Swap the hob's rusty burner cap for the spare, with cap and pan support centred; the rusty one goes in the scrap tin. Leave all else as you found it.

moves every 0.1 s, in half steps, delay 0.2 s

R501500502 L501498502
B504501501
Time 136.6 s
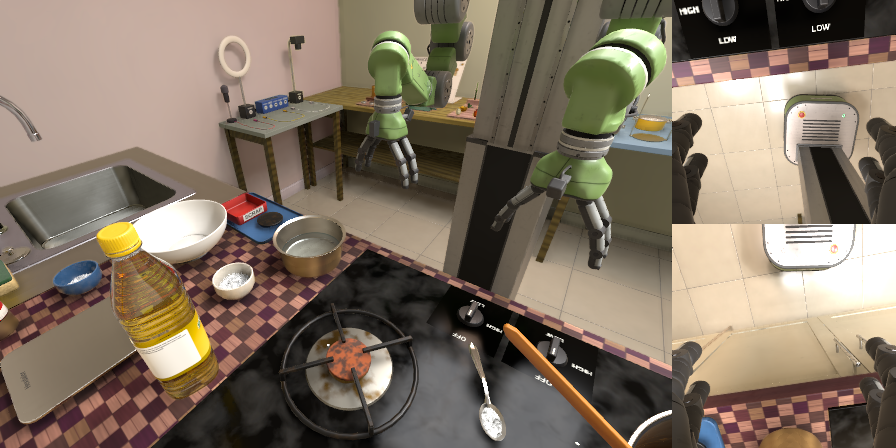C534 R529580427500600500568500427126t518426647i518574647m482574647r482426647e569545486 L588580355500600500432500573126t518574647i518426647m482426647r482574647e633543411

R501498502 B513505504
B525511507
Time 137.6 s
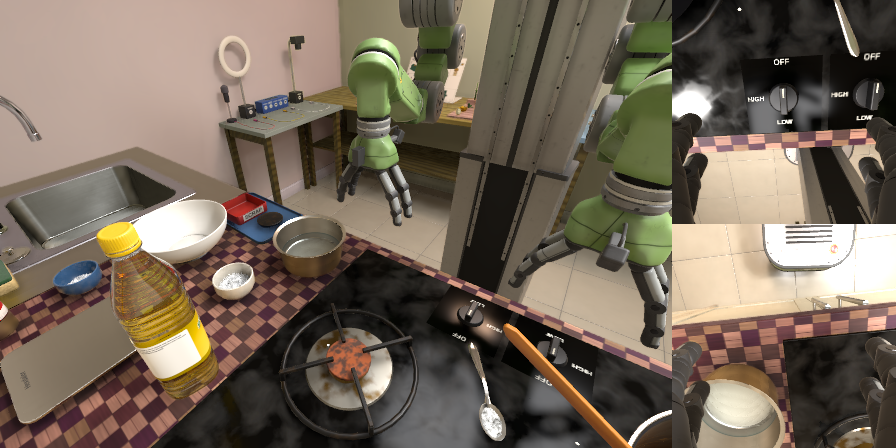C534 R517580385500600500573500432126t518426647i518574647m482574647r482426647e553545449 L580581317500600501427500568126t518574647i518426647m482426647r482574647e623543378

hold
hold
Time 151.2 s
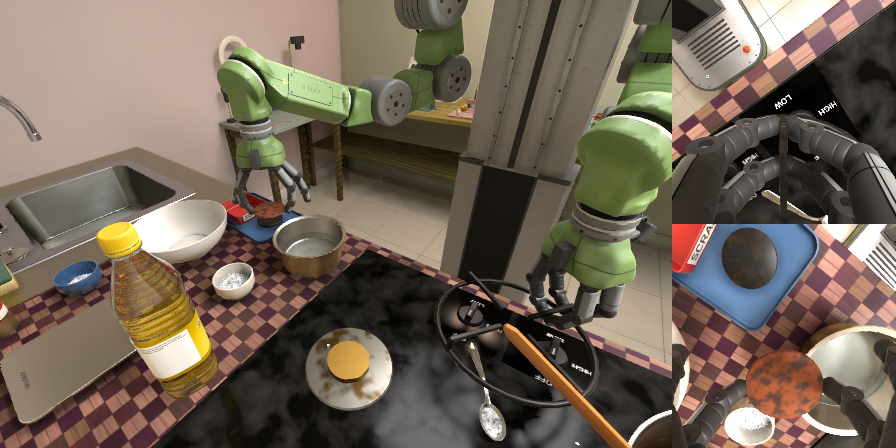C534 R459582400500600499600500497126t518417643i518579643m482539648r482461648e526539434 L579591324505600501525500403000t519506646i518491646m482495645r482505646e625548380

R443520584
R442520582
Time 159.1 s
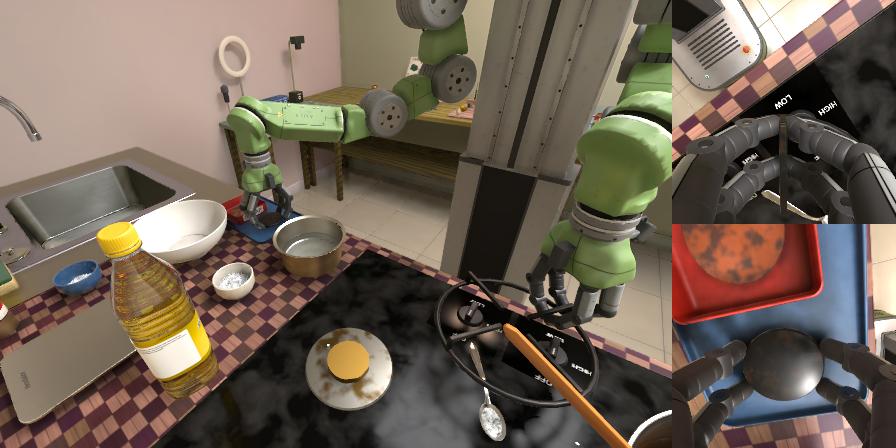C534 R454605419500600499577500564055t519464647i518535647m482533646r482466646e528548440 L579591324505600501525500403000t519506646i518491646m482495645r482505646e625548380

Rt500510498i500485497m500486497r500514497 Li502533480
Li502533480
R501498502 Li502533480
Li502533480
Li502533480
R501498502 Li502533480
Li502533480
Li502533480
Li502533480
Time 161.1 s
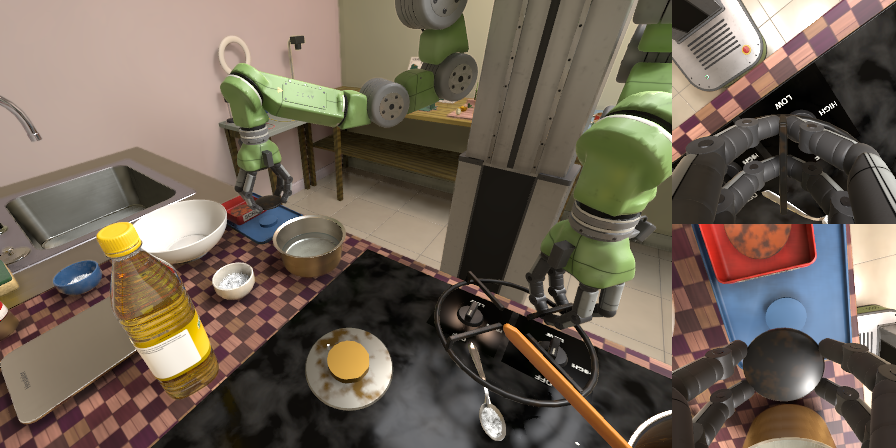C534 R458586409500600500577500564055t519464647i518535647m482533646r482467646e528541437 L579591324505600501525500403000t519506646i518491646m482495645r482505646e625548379

R544478406 Li502533480
R547488406 Li502533480
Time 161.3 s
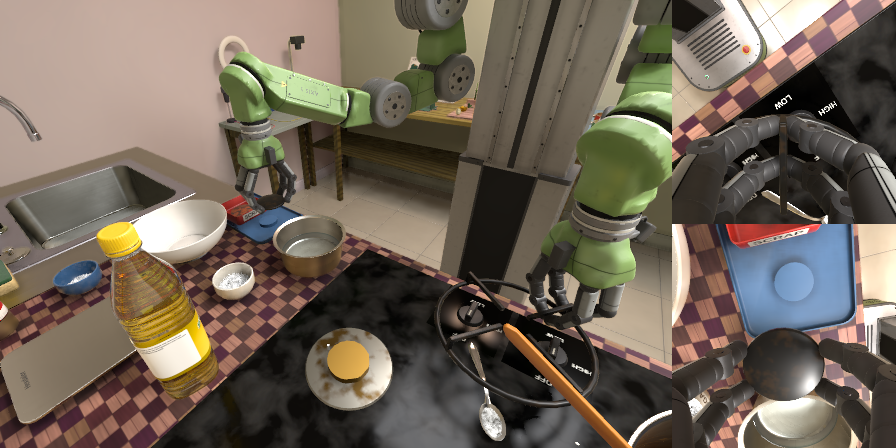C534 R462582399500600500577500564055t519464647i518535647m482533646r482467646e528540433 L579591324505600501525500403000t519506646i518491646m482495645r482505646e625548379

R548496408 Li502533480
R548500408 Li502533480
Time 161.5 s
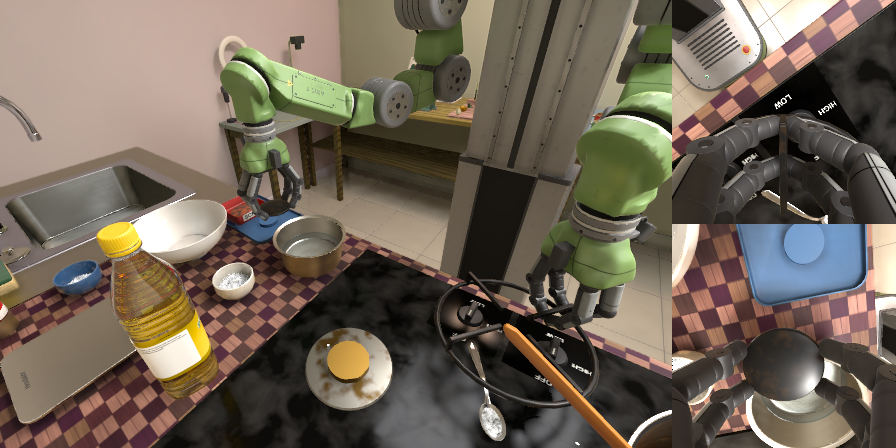C534 R467581388500600500577500564055t519464647i518535647m482533646r482467646e528540430 L579591324505600501525500403000t519506646i518491646m482495645r482505646e625548380

R547500406 Li502533480
R547502406 Li502533480
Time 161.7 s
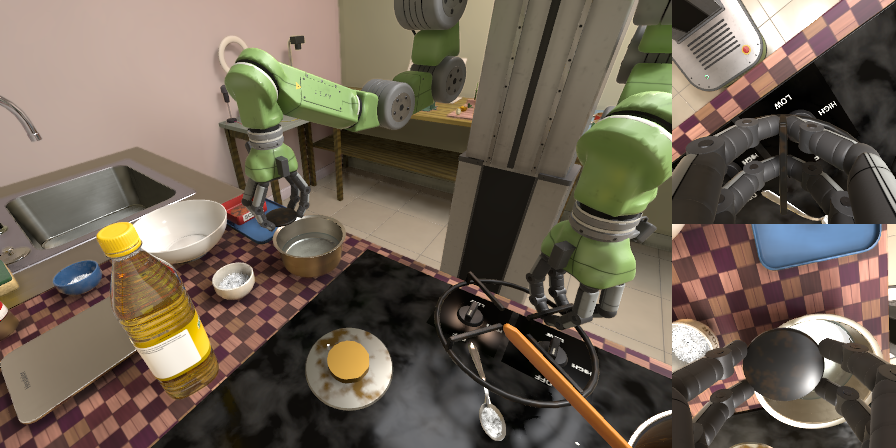C534 R473581378500600501577499564055t519464647i518535647m482533646r482467646e529540426 L579591324505600501525500403000t519506646i518491646m482495645r482505646e625548380

R546504409 Li502533480
R546508409 Li502533480
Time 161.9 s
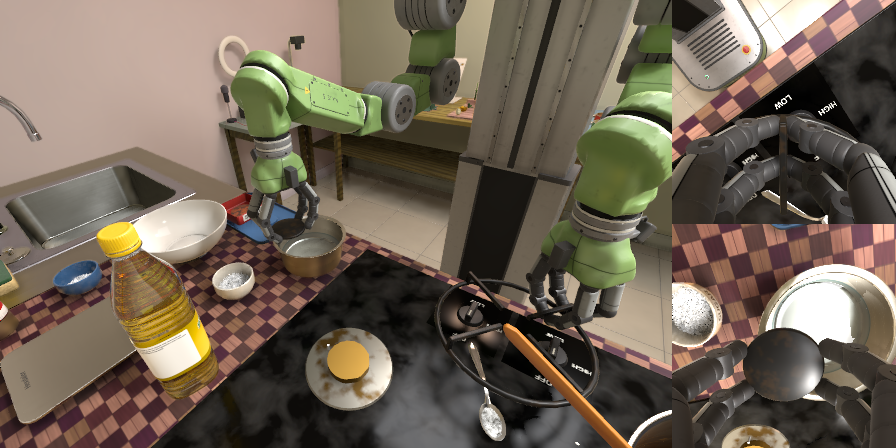C534 R478581367500600501577499564055t519464647i518535647m482533646r482467646e528541421 L579591324505600501525500403000t519506646i518491646m482495645r482505646e625548380

R545514408e501502449 Li502533480e500498500
R545520410 Li502533480
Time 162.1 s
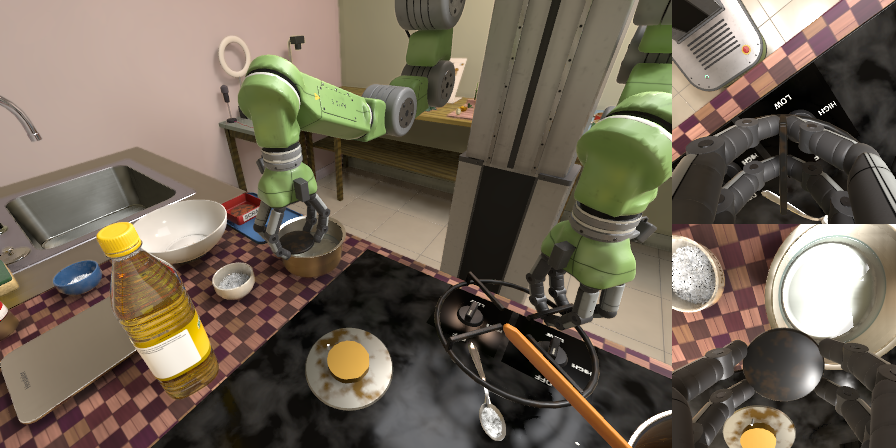C534 R483583357501600501577499564055t519464647i518535647m482533646r482466646e528541415 L579591324505600501525500403000t519506646i518491646m482495645r482505646e625548380

R545526410 Li502533480
R543528412 Li502533480
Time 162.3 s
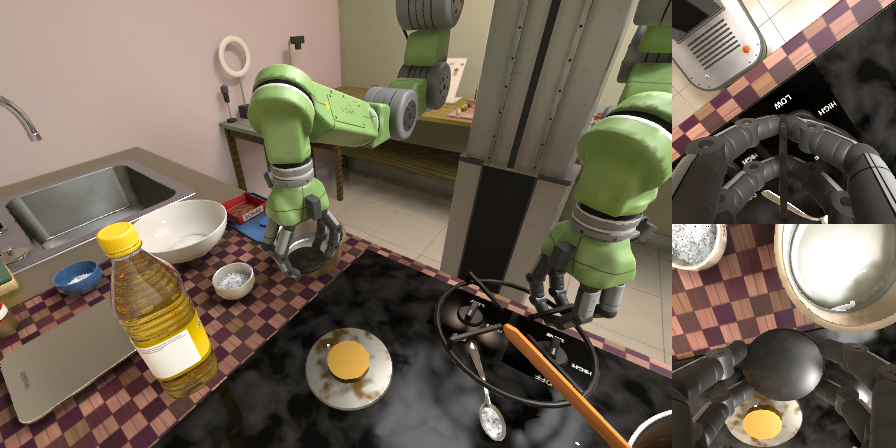C534 R488585347501600501577499564055t519464647i518535647m482533646r482467646e528541409 L579591324505600501525500403000t519506646i518491646m482495645r482505646e625548380

R543530412 Li502533480
R541532418 Li502533480
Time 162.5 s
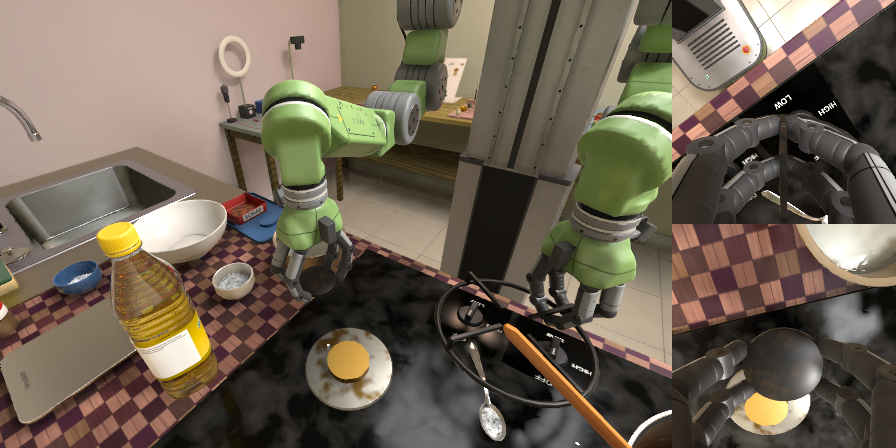C534 R493588336501600501577499564055t519464647i518535647m482533646r482466646e528542402 L579591324505600501525500403000t519506646i518491646m482495645r482505646e625548380

R535530428 Li502533480
R529522443 Li502533480
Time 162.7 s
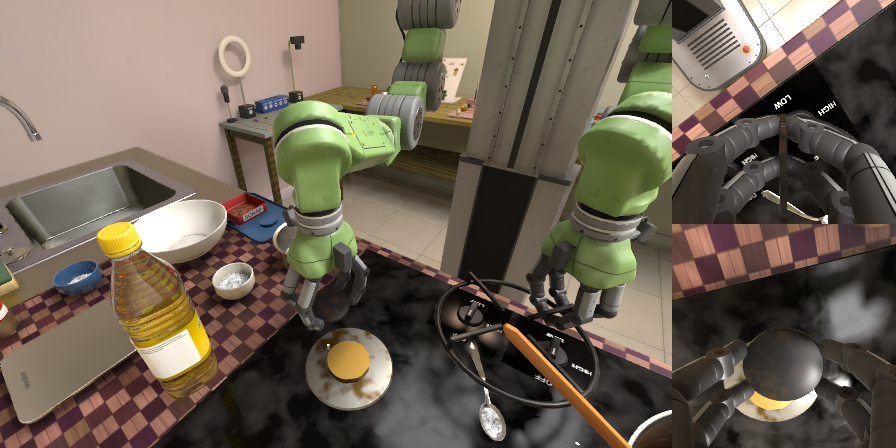C534 R497592327501600501577499564055t519464647i518535647m482533646r482466646e529541396 L579591324505600501525500403000t519506646i518491646m482495645r482505646e625548380

R519514463 Li502533480
R508508481 Li502533480
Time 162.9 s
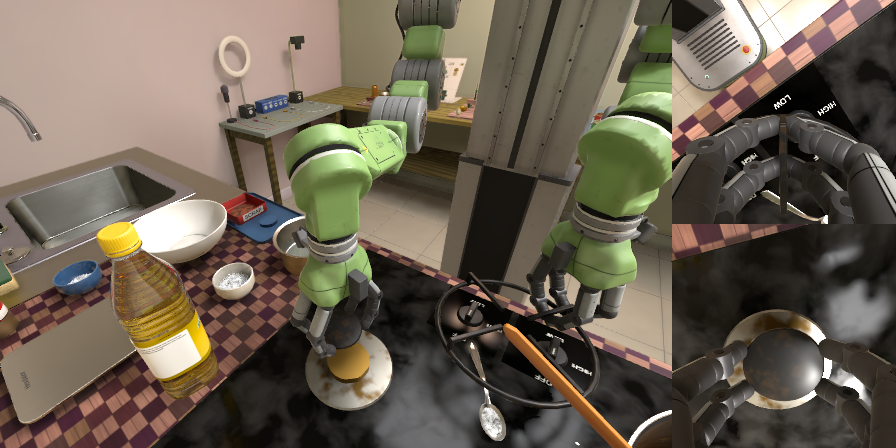C534 R501595320501600501577499564055t519464647i518535647m482533646r482466646e530540391 L579591324505600501525500403000t519506646i518491646m482495645r482505646e625548380

R502502496 Li502533480
Li502533480
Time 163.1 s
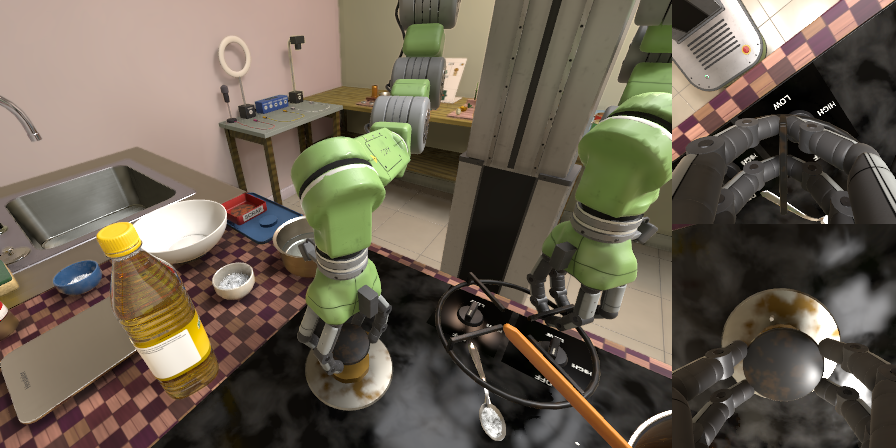C534 R502596317501600501577499564055t519464647i518535647m482533646r482466646e530540389 L579591324505600501525500403000t519506646i518491646m482495645r482505646e625548380

Li502533480
R500498503 Li502533480
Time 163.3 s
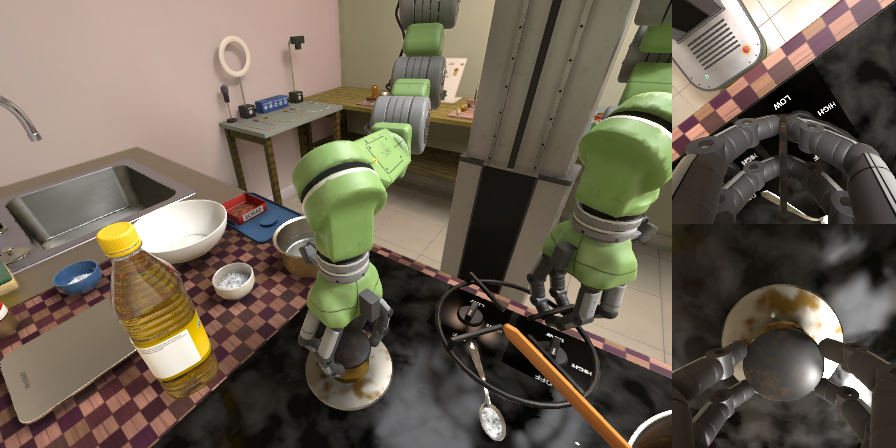C534 R502596317501600500577499564055t519464647i518535647m482533646r482467646e530540389 L579591324505600501525500403000t519506646i518491646m482495645r482505646e625548380

Li502533480
Li502533480
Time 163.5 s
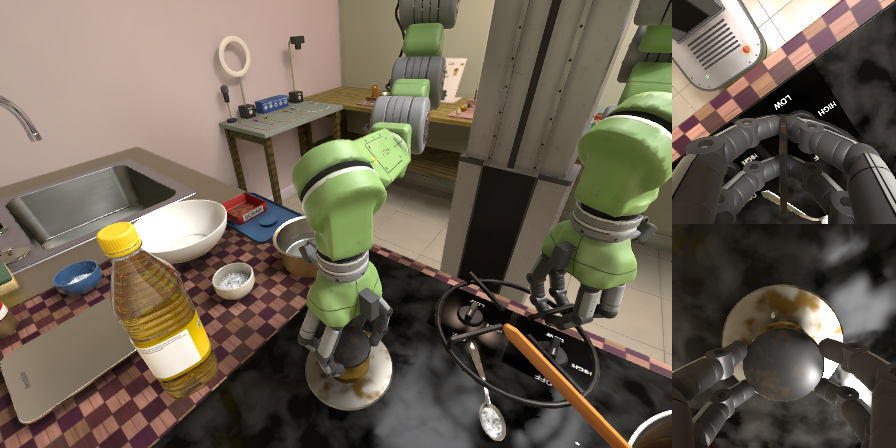C534 R502596317501600500577500564055t519464647i518535647m482533646r482467646e530540389 L579591324505600501525500403000t519506646i518491646m482495645r482505646e625548380

R500498503 Li502533480
Li502533480
Li502533480
Li502533480
Li502533480
R500500503 Li502533480
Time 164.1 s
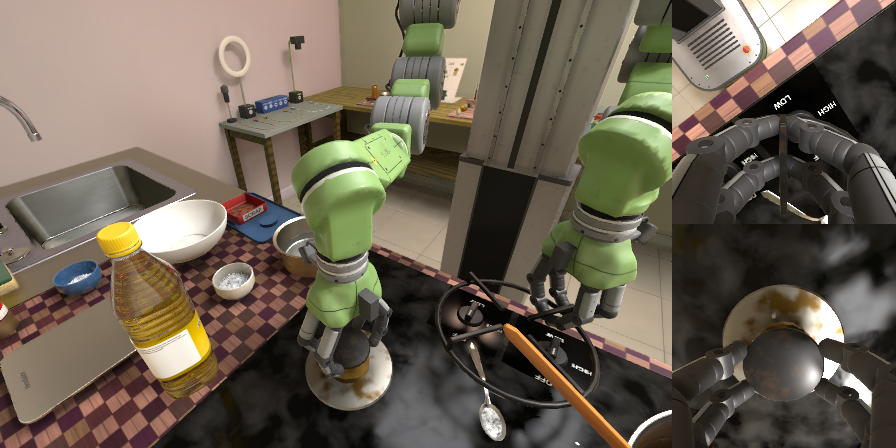C534 R502596317501600500577500564055t519464647i518535647m482533646r482467646e530540389 L579591324505600501525500403000t519506646i518491646m482495645r482505646e625548380

R500506503 Li502533480
R501514502 Li502533480
R501520502498500501500 Li502533480
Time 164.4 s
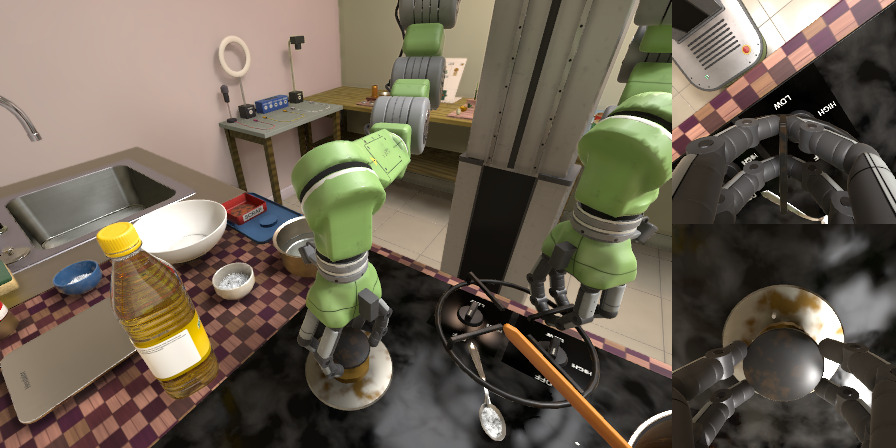C534 R502597317501600500577500564055t519464647i518535647m482533646r482467646e530540389 L579591324505600501525500403000t519506646i518491646m482495645r482505646e625548380

R502522503 Li502533480
R502518503 Li502533480
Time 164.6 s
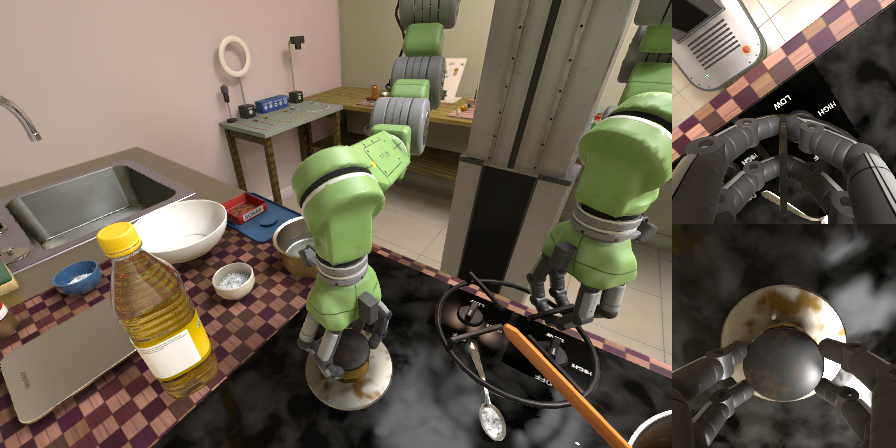C534 R502599317501600500577500564055t519464647i518535647m482533646r482467646e530541389 L579591324505600501525500403000t519506646i518491646m482495645r482505646e625548380

R501514502 Li502533480
R500508503 Li502533480
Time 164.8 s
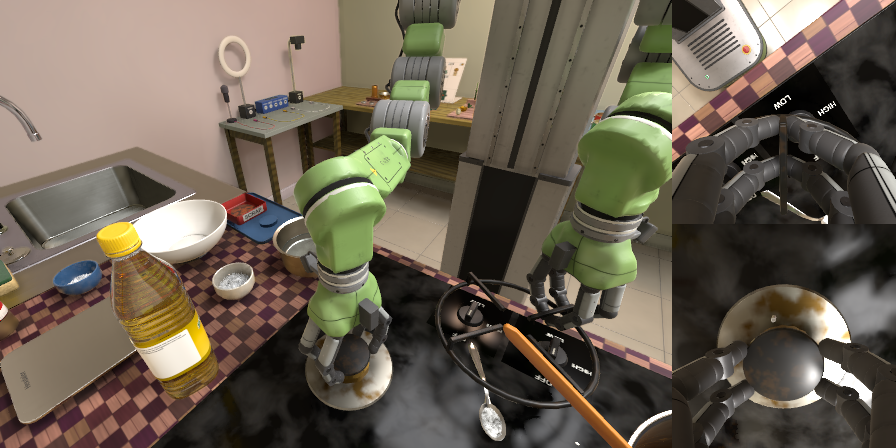C534 R502602317500600500577500564055t519464647i518535647m482533646r482467646e530542389 L579591324505600501525500403000t519506646i518491646m482495645r482505646e625548380

R500504503 Li502533480
Li502533480
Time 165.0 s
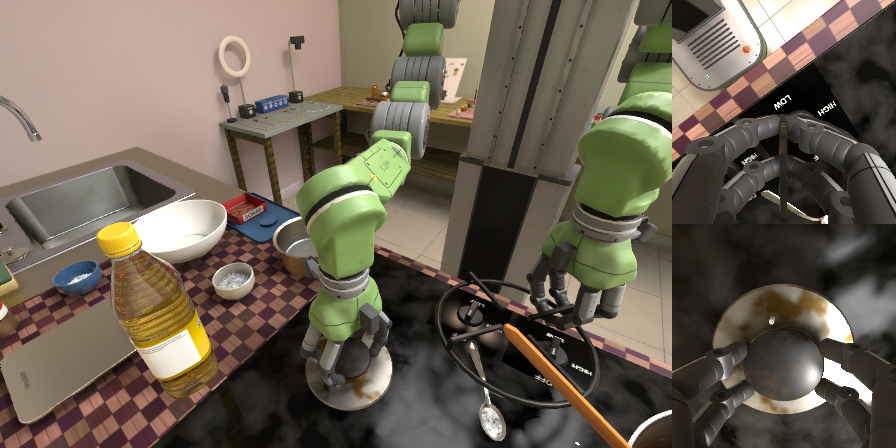C534 R502603317500600499577500564055t519464647i518535647m482533646r482467646e530543389 L579591324505600501525500403000t519506646i518491646m482495645r482505646e625548380

Li502533480
Li502533480
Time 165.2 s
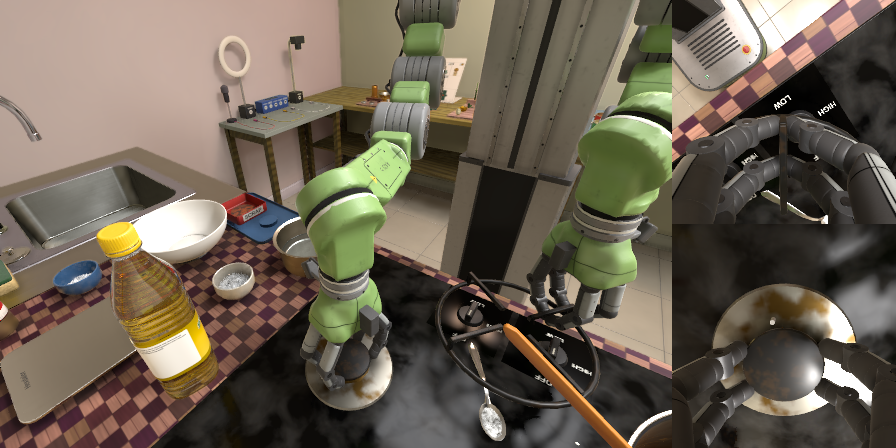C534 R502603317500600499577500564055t519464646i518535646m482533646r482467646e530543389 L579591324505600501525500403000t519506646i518491646m482495645r482505646e625548380

Li502533480
R501502504t500507499i501489498m501490498r501510498 Li502533480
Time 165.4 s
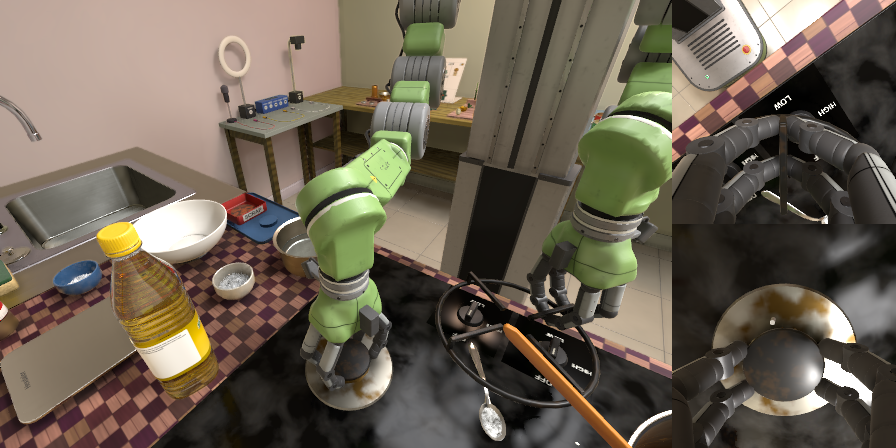C534 R502603317500600499577500564055t519464646i518535646m482533646r482467646e530543389 L579591324505600501525500403000t519506646i518491646m482495645r482505646e625548380

Rt500502500i500496500m500497500r500503500 Lt499476486i502533480
R501500504t500499500i500501500m500501500r500499500 Li502533480
R501498504t500499500i500501500m500501500r500499500 Li502533480
R501494502t500498500i500502500m500502500r500499500 Li502533480
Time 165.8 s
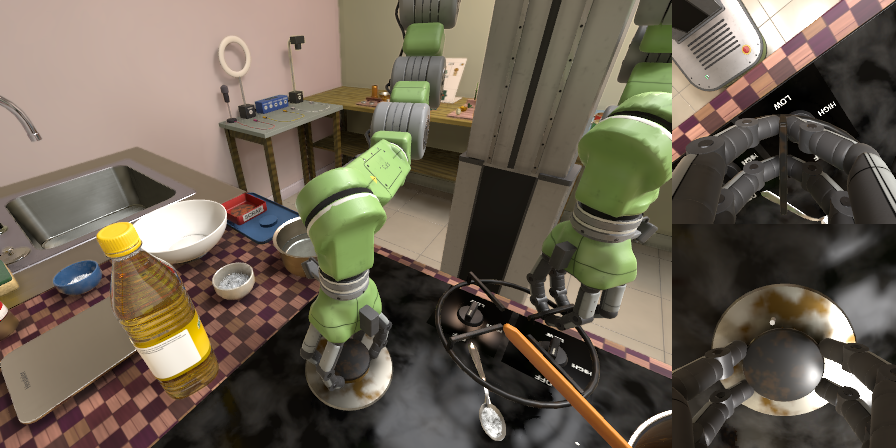C534 R502603317500600499577500564057t519463647i518536647m482534646r482465646e530543389 L579591324505600501525500403000t518506646i518491646m482495645r482504646e625548380

R501480502t500498500i500502500m500502500r500498500 Li502533480
R500462507t500495500i500506500m500507500r500493500 L500496503t500476486i502533480
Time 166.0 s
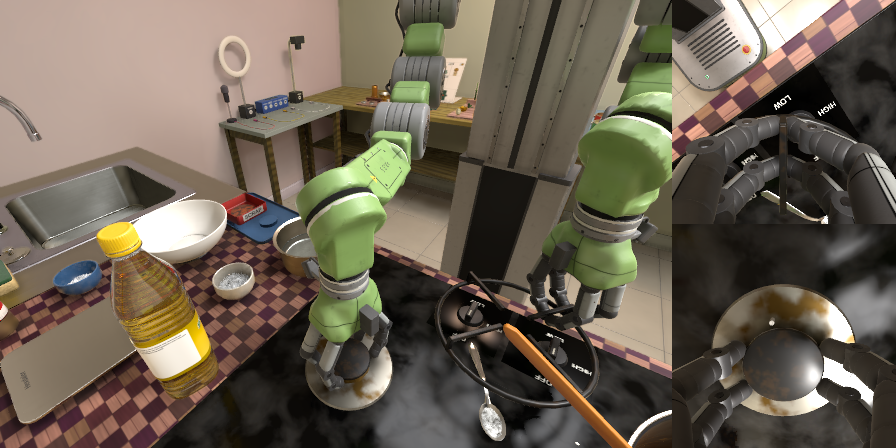C534 R502603317500600499577500564059t519462647i518537647m482535646r482464646e530543389 L579591324505600501525500403000t518506646i518491646m482495645r482504646e625548380

R500444520500508500500t500490500i500511500m500512500r500488500 L490496503i502533480
R502434536500516500500t500486500i500515500m500516500r500484500 L474498502499500498500i502533480
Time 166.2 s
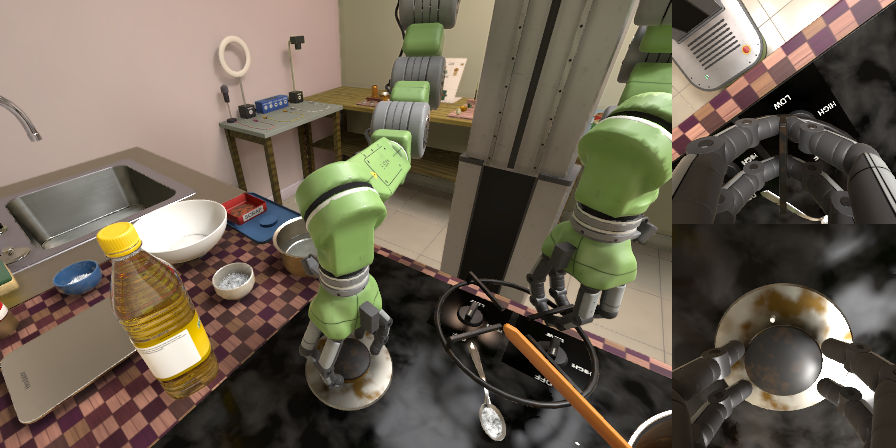C534 R502599317500600499577500564063t519460647i518539647m482538646r482462646e530542390 L579591324505600501525500403000t518506646i518491646m482495645r482504646e625548380

R503442563501524502500t500488500i500513500m500514500r500486500 L450498503i502533480
R506458586503534500500 L428498502500500497500i502533480
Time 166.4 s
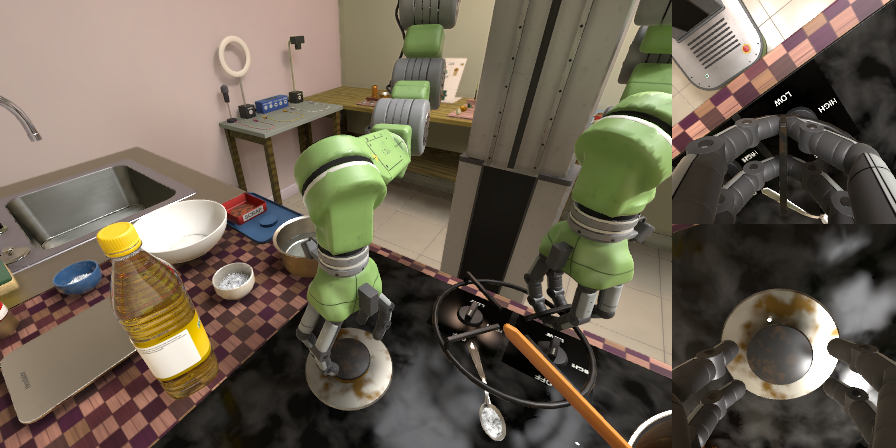C534 R502592320500600499581501559081t519451647i518548647m482547647r482453647e531541392 L576591324505600501525500403000t518506646i518491646m482495645r482505646e624548378

R504470598502538499500 L412496500i502533480
R504474600502538499500 L397496501500500500500i502533480
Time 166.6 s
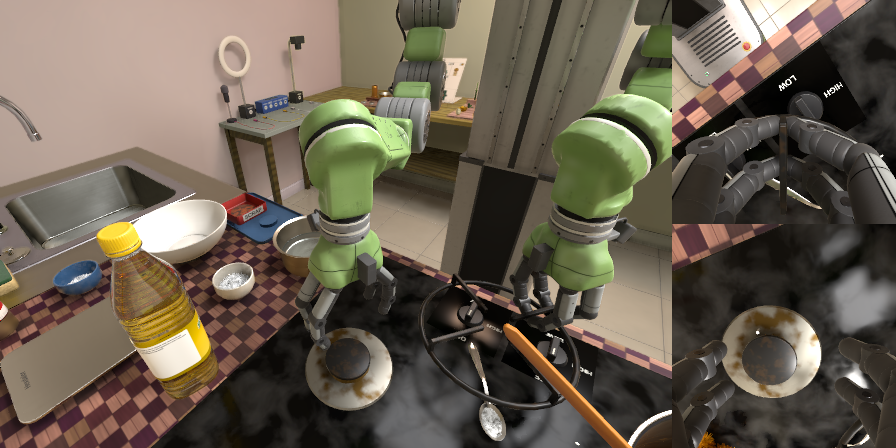C534 R503587329499600499587501549093t519445647i518554647m482554647r482446647e532543399 L569591324507600502525500403000t518506646i518491646m482495645r482505646e619547374

R505476602503536498500m500501500 L394498500i502533480e424488457
R505478599503536498500 L393496499498500501500i502533480
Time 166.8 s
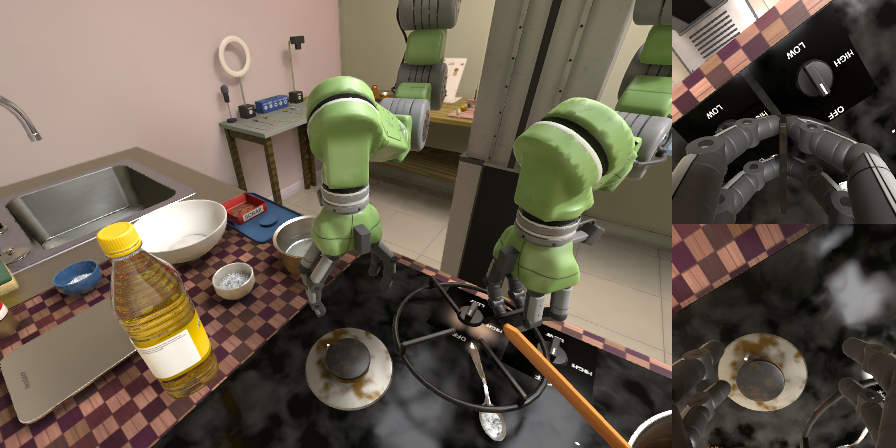C534 R503584340499600498593501536095t519445647i518555647m482555647r482445647e535545408 L558591323508600502525500403000t518506646i518491646m482495645r482505646e611547369

R505480589503538500500 L394496500i502533480
R506484576503538500500 L397500501i502533480
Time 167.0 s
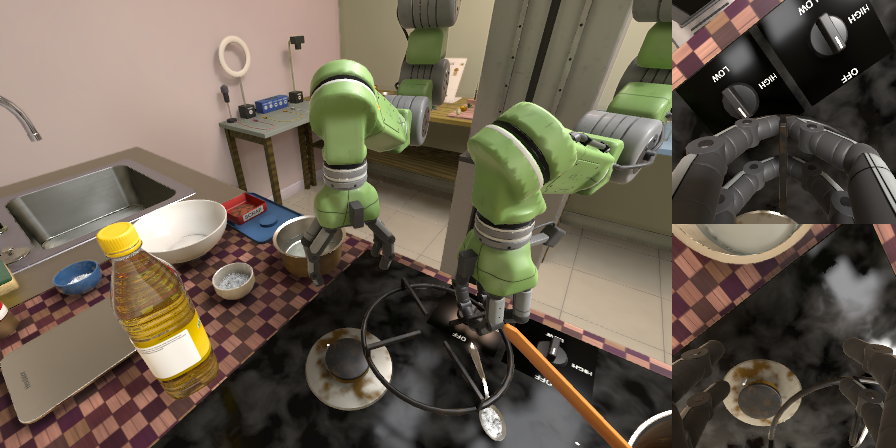C534 R504581351500600498597501523095t519445647i518555647m482556647r482445647e537545417 L546591323509600502525500403000t518506646i518491646m482495645r482505646e603545364

R504488555504534499500 L403512499i502533480
R504494535503530498500 L415528497i502533480
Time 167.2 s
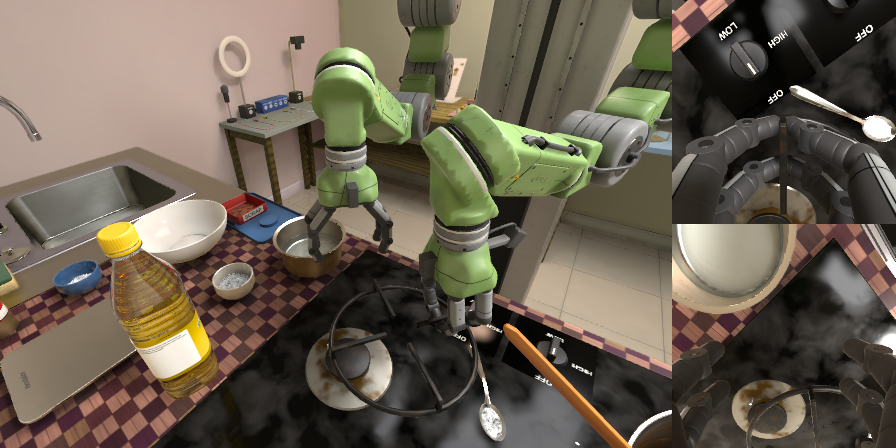C534 R504580359499600498600501509095t519445647i518555647m482556647r482445647e540545423 L534591323509600502525499403000t518506646i518491646m482495645r482505646e594544361

R502498516502518499500 L446542499i502533480
L477548500i502533480
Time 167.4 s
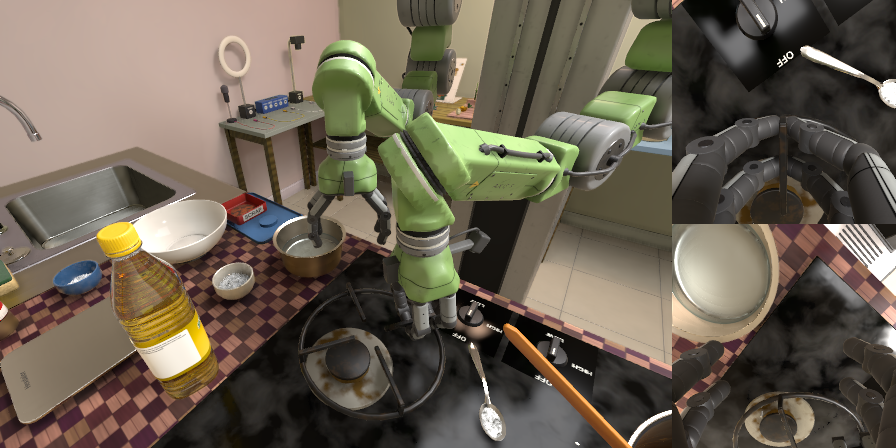C534 R504579363500600499600500497095t519445647i518555647m482556647r482445647e541544426 L525594323510600502525499403000t518506646i518491646m482495645r482504646e586544358

L496542501i502533480
L503526500i502533480
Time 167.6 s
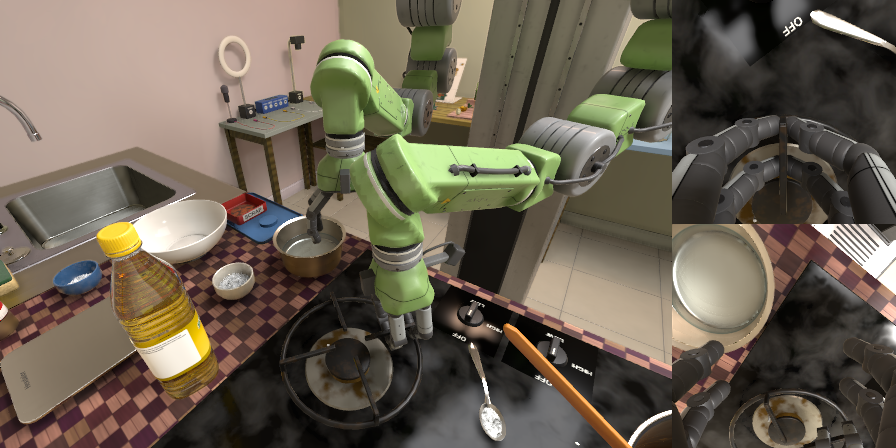C534 R504579364500600500600500495095t519445647i518555647m482556647r482445647e541544426 L521600323509600502525499403000t518506646i518491646m482495645r482504646e584546358

L506512501i502533480
R502498503 Li502533480
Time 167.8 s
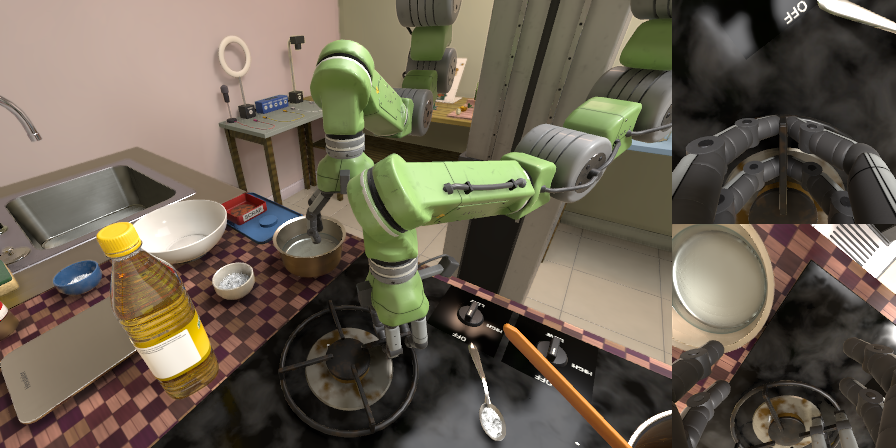C534 R504579363500600500600500495095t519445647i518555647m482556647r482445647e541544426 L521603322509600501525499403000t518506646i518491646m482495645r482505646e584548358

Li501533480
Li501533479
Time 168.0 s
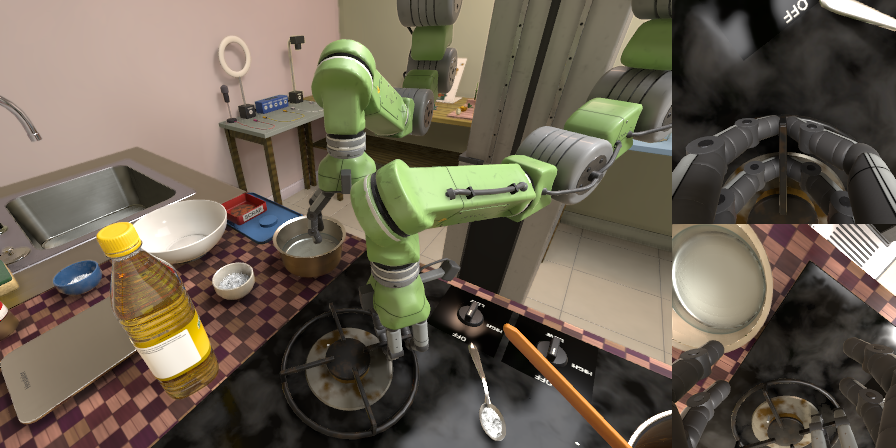C534 R504579364500600500600500495095t519445647i518555647m482556647r482445647e541544426 L521604323508600501525499403000t518506646i518491646m482496645r482503645e584549358

L501500502500500500500t500482490i501526486m500523486r500476485
Lt500494497i500510496m500509496r500491496
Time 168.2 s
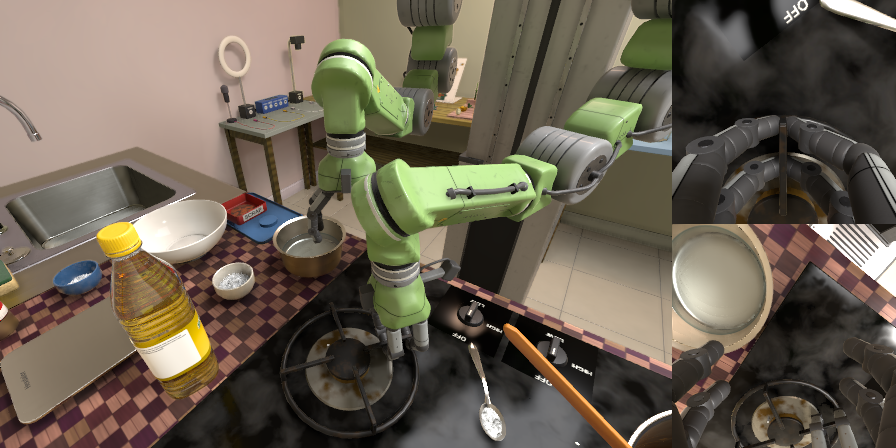C534 R504579364500600500600500495095t519445647i518555647m482556647r482445647e541544426 L521604323508600501525499403000t518506646i518491646m482495645r482504646e584549358

L503498500t500501500i500499500m500499500r500501500
Lt500501500i500499500m500498500r500502500
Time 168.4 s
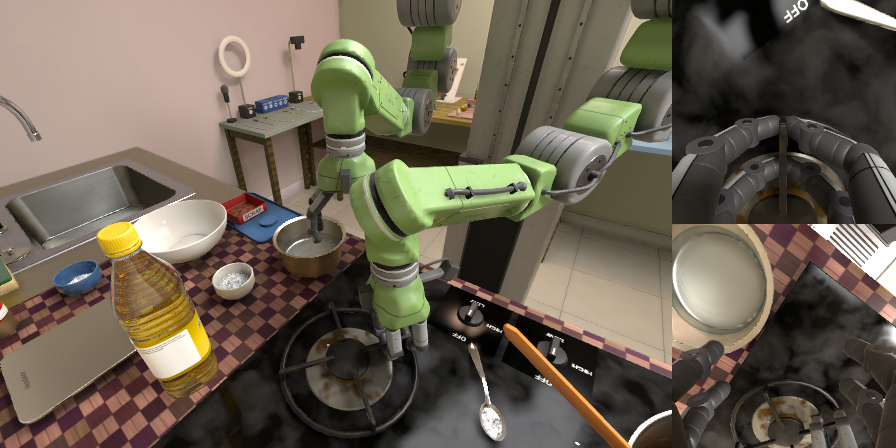C534 R504579364500600500600500495095t519445647i518555647m482556647r482445647e541544426 L521604323509600501525499403000t518507646i518491646m482496645r482503645e584548358

Lt500501500i500498500m500497500r500503500
L501498502t500502500i500498500m500498500r500503500
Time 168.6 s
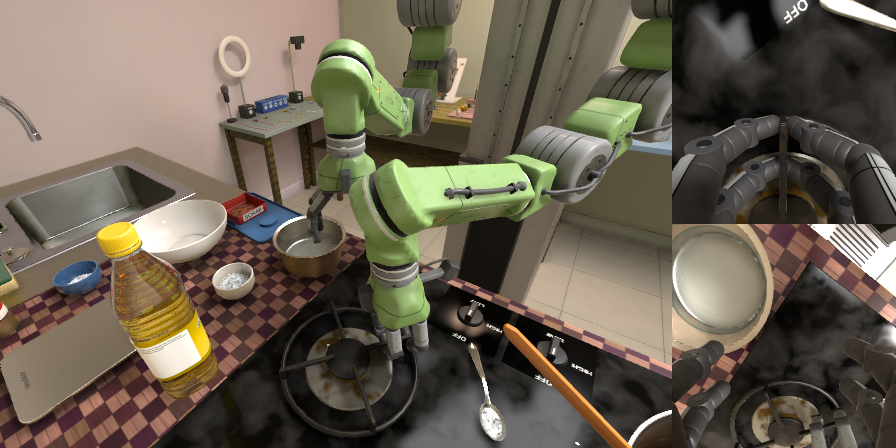C534 R504579364500600500600500495095t519445647i518555647m482556647r482445647e541544426 L521604322509600501525499403003t518508646i518489646m482494645r482505646e584548358

Lt500506500i500495500m500494500r500508500
L501496502t500513500i500488500m500486501r500514501
L501492502t500516500i500485500m500482501r500518501
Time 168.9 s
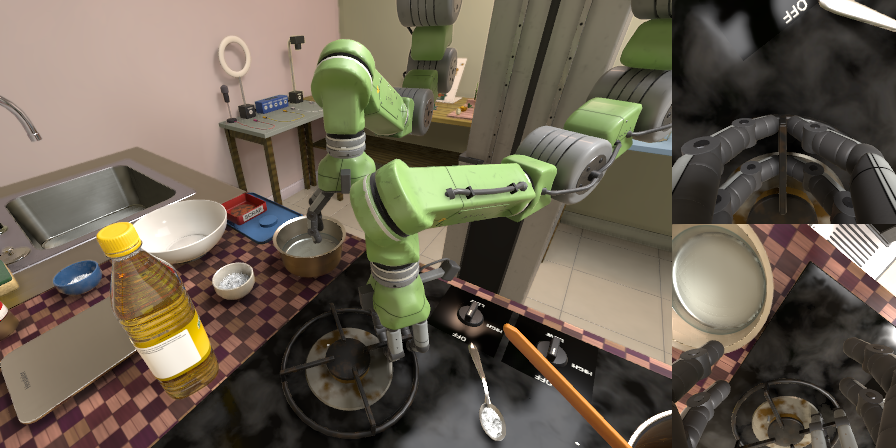C534 R504579364500600500600500495095t519445647i518555647m482556647r482445647e541544426 L521604322509600501525499403006t518510646i518488646m482492645r482507646e584548358

L503480500t500517500i500482500m500481501r500519501
L504466502t500516500i500482500m500482500r500519500
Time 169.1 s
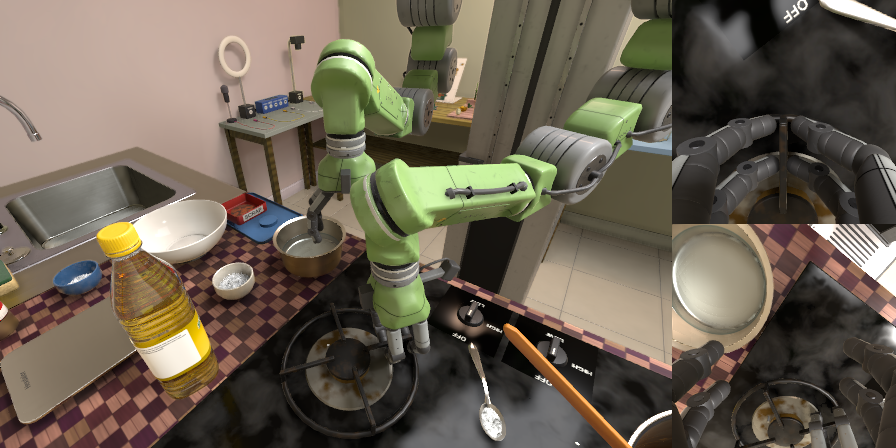C534 R504579364500600500600500495095t519445647i518555647m482556647r482445647e541544426 L521603322508600501525499403021t518518647i518481646m482484646r482515646e584548358

L514446505t500516500i500482500m500482500r500519500
L529434508t500517500i500482500m500481500r500518500
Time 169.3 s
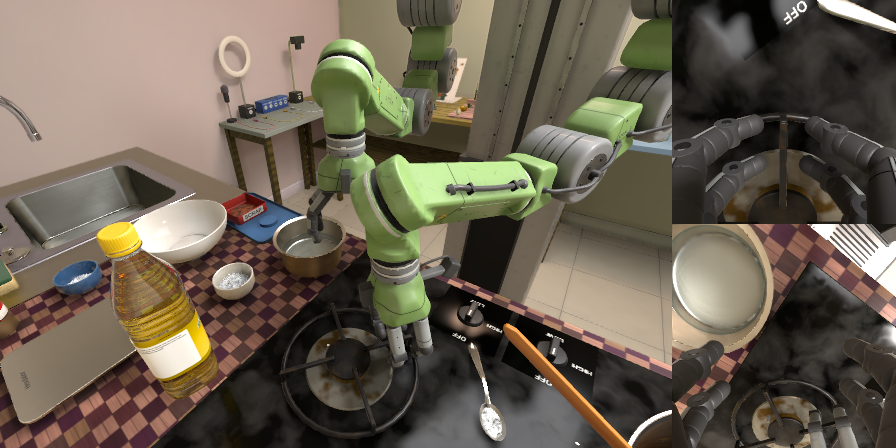C534 R504579364500600500600500495095t519445647i518555647m482556647r482445647e541544426 L521601322508600501525499403043t518529647i518470646m482472646r482527647e584547358

L554440514t500517500i500482500m500481500r500518500
L576454520t500517500i500482500m500482500r500518500
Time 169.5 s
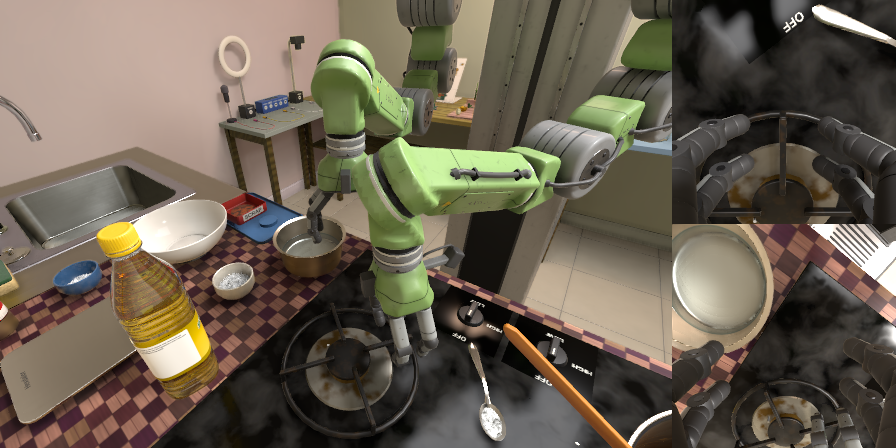C534 R504579364500600500600500495095t519445647i518555647m482556647r482445647e541544426 L523594323508600501525499403065t518540647i518459647m482461646r482539647e586544359

L579464520t500515500i500485500m500485500r500516500
L568472516t500510500i500492500
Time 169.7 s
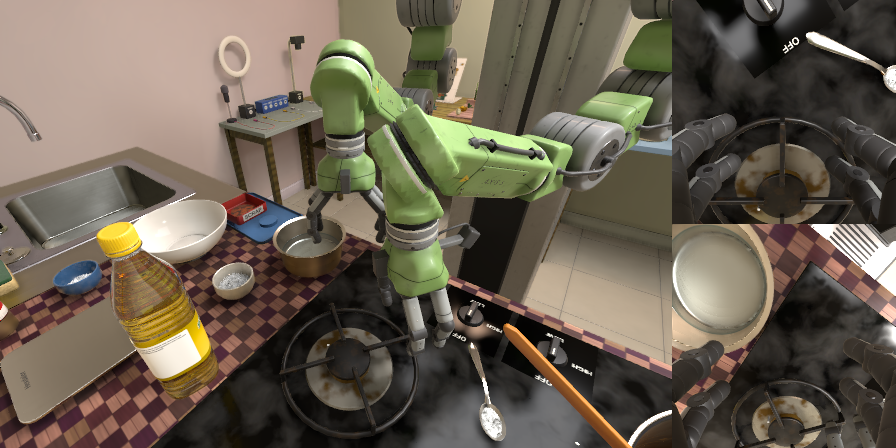C534 R504579364500600500600500495095t519445647i518555647m482556647r482445647e541544426 L530588325508600501525499403087t518551647i518448647m482449647r482550647e593543361

L547482512
R500500500 L529490508t500501500
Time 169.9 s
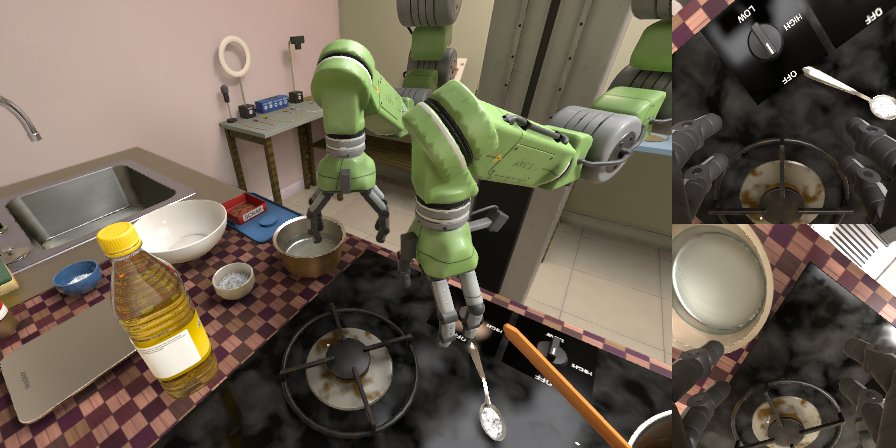C534 R504579364500600500600500495095t519445647i518555647m482556647r482445647e541544426 L538585327507600501525499403107t518561647i518438647m482440647r482560647e599542364

L512496503
L506498501
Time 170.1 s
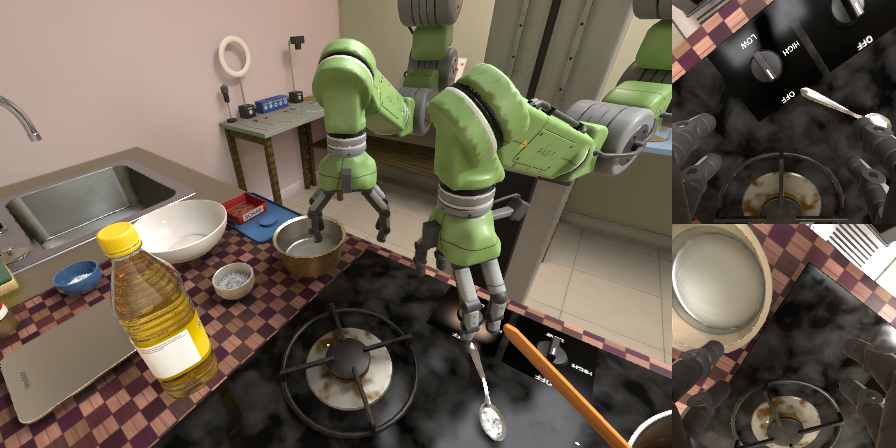C534 R505579364500600500600500495095t519445647i518555647m482556647r482445647e541544426 L542583328507600501525499403110t518564647i518437647m482438647r482563647e602541365

hold
hold
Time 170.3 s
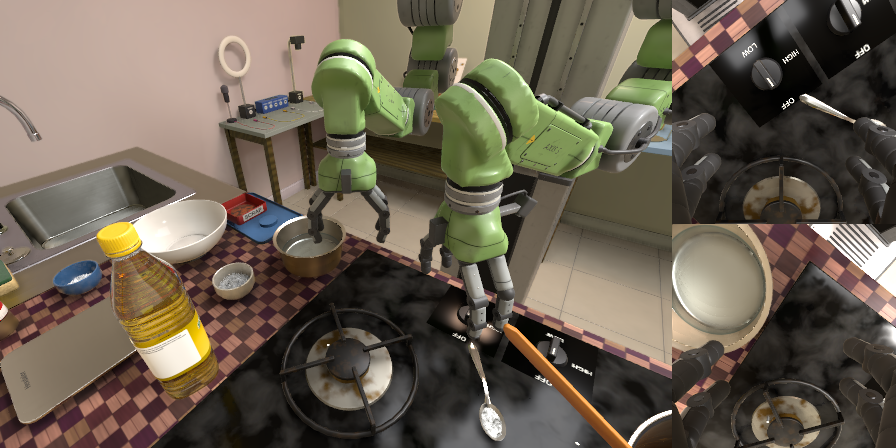C534 R504579364500600500600500495095t519445647i518555647m482556647r482445647e541544426 L543583328508600501525499403110t518563647i518437647m482438647r482563647e602540366

hold
hold
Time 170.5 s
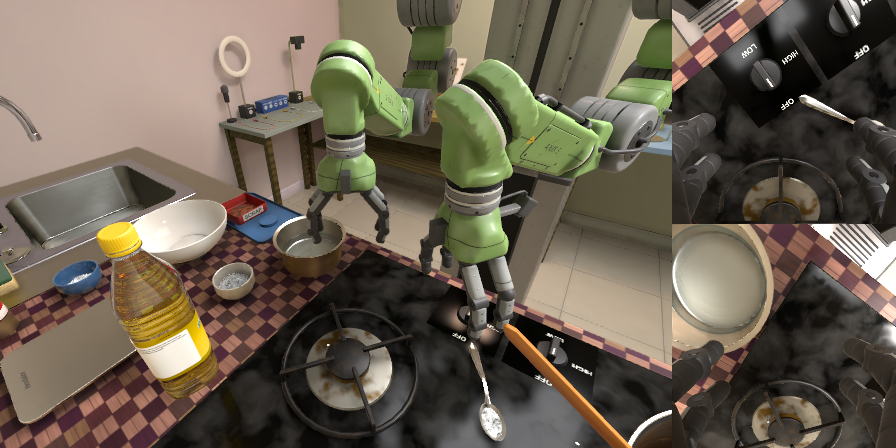C534 R504579364500600500600500495095t519445647i518555647m482556647r482445647e541544426 L543583328508600501525499403110t518563647i518437647m482438647r482563647e602540366

L501500502
hold
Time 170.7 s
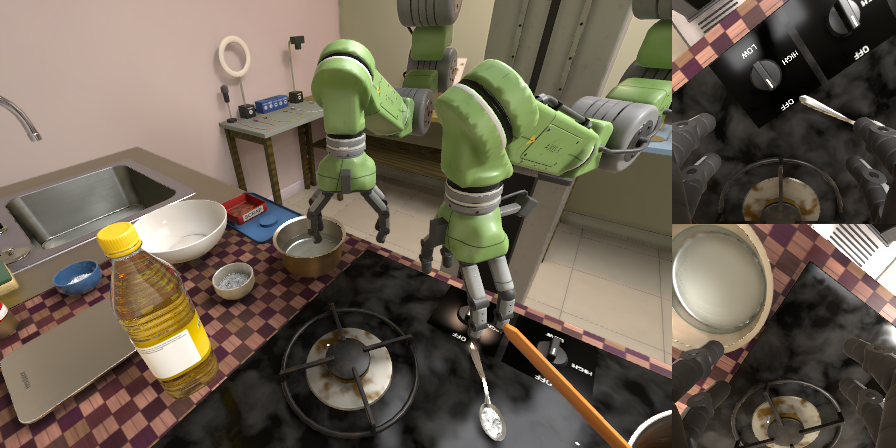C534 R504579364500600500600500495095t519445647i518555647m482556647r482445647e541544426 L543583328508600501525499403110t518563647i518437647m482438647r482563647e602540366

hold
L501498502
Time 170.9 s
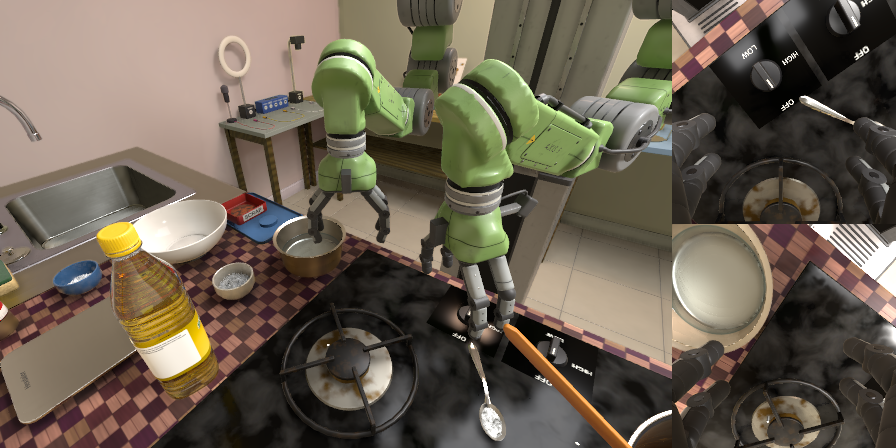C534 R504579364500600500600500495095t519445647i518555647m482556647r482445647e541544426 L543583328508600501525499403110t518563647i518437647m482438647r482563647e602540366

hold
hold
